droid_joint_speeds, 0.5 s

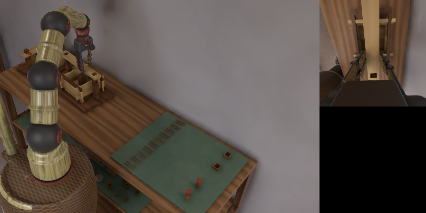R joints -36 29 24 68 1 58 -50, 590 418 1022, 0 3 -100, 100 -7 0, 43. Torso joints 249. Base. Camera -433 -887 2161, 60 45 -66, 63 -77 5

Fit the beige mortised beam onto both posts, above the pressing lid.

[0.00, 0.00, 0.01, 0.01, 0.00, -0.01, 0.00, 0.75, 0.000, 0.000, 0.000, 0.000]
